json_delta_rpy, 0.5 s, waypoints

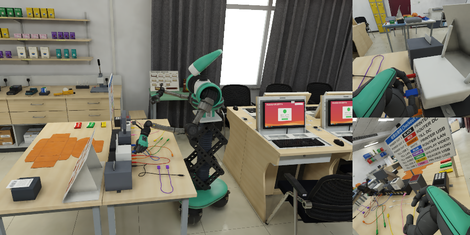R 396 -288 217, -13 91 -40, 99 14 0, 10, tips 17 30 106, 17 65 108, 7 43 74, -10 40 66, -21 39 59. L 604 447 87, 53 8 -85, 15 -99 0, 4, tips 17 -33 106, 20 -59 109, 7 -45 62, -10 -43 55, -22 -42 50. Base. Camera 590 2022 934, -16 -92 -35, -99 16 3

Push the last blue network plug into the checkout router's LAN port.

{"right": {"position": {"x": 0.9, "y": 0.2, "z": -0.4}, "rotation": {"roll": 0.0, "pitch": 0.1, "yaw": 0.0}, "thumb": {"thumb_x": -0.2, "thumb_y": -0.2, "thumb_z": 0.0}, "index": {"index_x": -0.3, "index_y": -0.2, "index_z": -0.1}, "middle": {"middle_x": 0.0, "middle_y": 0.1, "middle_z": -0.7}, "ring": {"ring_x": -0.1, "ring_y": -0.1, "ring_z": 0.0}, "little": {"little_x": 0.3, "little_y": 0.0, "little_z": 0.1}}, "left": {"position": {"x": 15.4, "y": 1.1, "z": 0.9}, "rotation": {"roll": 0.1, "pitch": -0.3, "yaw": 2.2}, "grip": 0.00, "thumb": {"thumb_x": 6.6, "thumb_y": -28.5, "thumb_z": -20.4}, "index": {"index_x": 5.4, "index_y": 26.3, "index_z": -21.3}, "middle": {"middle_x": 0.0, "middle_y": 0.0, "middle_z": 0.1}, "ring": {"ring_x": -0.1, "ring_y": -0.1, "ring_z": -0.1}, "little": {"little_x": -0.3, "little_y": 0.1, "little_z": 0.1}}, "base": {"forward": 0.2, "left": 0.0, "turn_left": 0.0}}
